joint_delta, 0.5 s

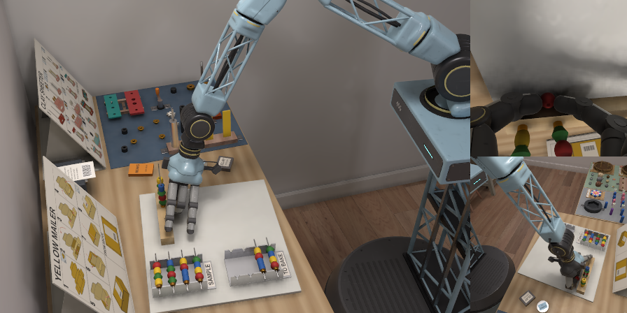R joints 17 56 16 98 -15 12 -84, 815 -25 21, 28 13 -95, 0 99 14, 14, tips 0 -21 158, 30 124 157, 0 17 160, -30 124 157. Torso joints 584. Camera 841 1237 1228, -12 -76 -63, -99 16 0

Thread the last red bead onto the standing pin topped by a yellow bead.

R504482506507501512501486t500503498i500485512m500494497r500485512
